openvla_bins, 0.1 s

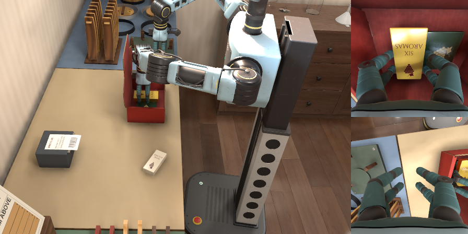R -73 -308 1625, -5 69 72, -9 72 -69, 26, tips 19 -21 131, 19 21 131, -19 21 131, -19 -21 131. L -143 -99 1547, -5 75 66, 1 66 -75, 55, tips 19 34 131, 19 -37 131, -19 -36 131, -19 35 131. Base. Camera 1803, 5 -75 -66

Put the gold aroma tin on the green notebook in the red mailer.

128 128 128 128 128 128 59 128 128 128 128 128 128 128 128 128 128 128 128 128 128 128 128 128 128 142 128 130 128 128 126 128 128 126 128 128 130 128 128 128 128
